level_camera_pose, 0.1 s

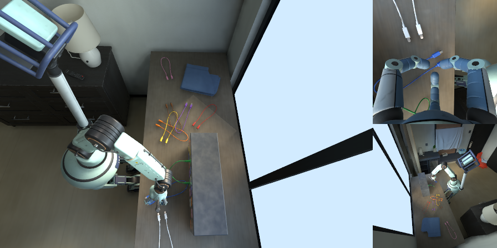R -123 1100 68, -25 92 -30, -86 -6 51, 23, tips 0 -20 133, 17 10 133, -17 10 133. Base. Camera 1208, 4 89 45, 100 -5 0
R469775267475592470414494551023t500500500i500500500m500500500 B500500500

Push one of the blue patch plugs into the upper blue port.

R469782267464590476419483556023
